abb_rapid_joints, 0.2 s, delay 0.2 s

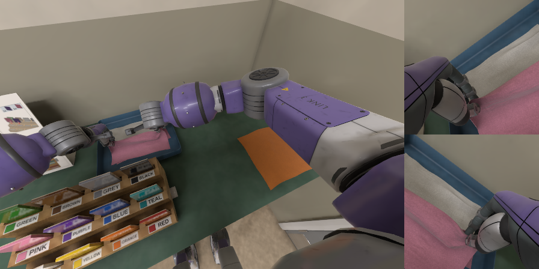R joints 96 11 -101 86 -143 66 -96, 533 76 63, 0 0 -100, 99 15 0, 0, tips 15 49 122, 20 62 125, 4 63 124, -13 58 121. L joints 83 61 -86 108 33 -59 73, 516 267 65, 0 1 -100, -99 -16 0, 0, tips 17 -43 122, 22 -57 125, 4 -57 124, -12 -53 122. Torso joints 464. Base. Head -15 55. Camera 141 -19 540, 56 -15 -82, -26 -97 0
T_ROB_R: MoveAbsJ [96.2,10.5,-101.4,86.2,-143.5,66.4,-96.5], vmax, fine, tool0;
T_ROB_R: g_MoveTo 0.0;
T_ROB_R: Set_thumb [14.8,48.7,122.5];
T_ROB_R: Set_index [20.5,62.1,125.3];
T_ROB_R: Set_middle [4.4,63.1,124.3];
T_ROB_R: Set_ring [-12.9,57.9,121.2];
T_ROB_L: MoveAbsJ [83.4,61.3,-86.1,107.9,32.7,-58.7,73.4], vmax, fine, tool0;
T_ROB_L: g_MoveTo 0.0;
T_ROB_L: Set_thumb [17.3,-43.2,121.9];
T_ROB_L: Set_index [21.6,-56.6,124.7];
T_ROB_L: Set_middle [4.4,-56.6,124.4];
T_ROB_L: Set_ring [-12.4,-52.8,121.8];
Set_torso [463.6];
Set_base [0.0,0.0,0.0];
Set_head [-15.0,54.9];

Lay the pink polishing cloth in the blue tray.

T_ROB_R: MoveAbsJ [95.2,8.3,-101.6,79.6,-142.9,62.7,-99.0], vmax, fine, tool0;
T_ROB_R: Set_thumb [18.3,70.6,111.0];
T_ROB_R: Set_index [19.9,45.1,119.2];
T_ROB_R: Set_middle [4.8,58.3,121.9];
T_ROB_R: Set_ring [-12.9,58.4,121.3];
T_ROB_L: MoveAbsJ [82.9,58.9,-86.0,102.9,33.0,-56.3,71.9], vmax, fine, tool0;
T_ROB_L: Set_thumb [17.6,-57.6,115.6];
T_ROB_L: Set_index [20.5,-45.5,120.5];
T_ROB_L: Set_middle [4.7,-51.7,122.2];
T_ROB_L: Set_ring [-12.5,-53.0,121.8];
Set_head [-14.9,54.9];
